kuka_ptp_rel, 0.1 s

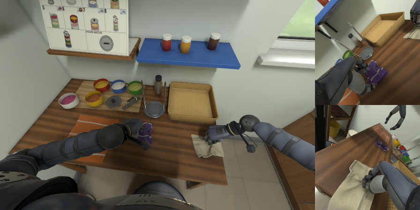R joints 39 58 -67 94 101 -56 -78, 415 -240 39, 0 0 -100, -9 100 0, 0, tips 16 36 126, 22 49 125, 4 53 126, -12 47 122, -27 49 110. L joints 18 46 -54 143 11 -88 57, 355 133 153, 0 0 -100, -98 20 0, 42, tips 15 -18 125, 21 -75 126, 4 -76 126, -13 -76 122, -27 -78 110. Torso joints 792. Base. Head 8 52. Camera 124 10 696, 61 9 -79, 14 -99 0

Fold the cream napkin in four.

R: PTP_REL {A1 0.51, A2 0.17, A3 0.18, A4 1.10, A5 -0.04, A6 -0.52, A7 1.34}
R: GRIP(0.0)
L: GRIP(42.2)
